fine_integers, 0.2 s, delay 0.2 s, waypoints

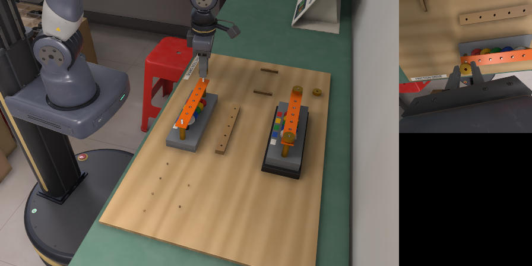R 439 148 935, 1 0 -100, 28 -96 0, 27. Base. Camera 773 -647 1521, -29 66 -70, 92 40 0
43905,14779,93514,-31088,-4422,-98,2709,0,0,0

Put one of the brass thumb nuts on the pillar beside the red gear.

43957,14773,92934,-31118,-4417,-115,0,-6,-36,0
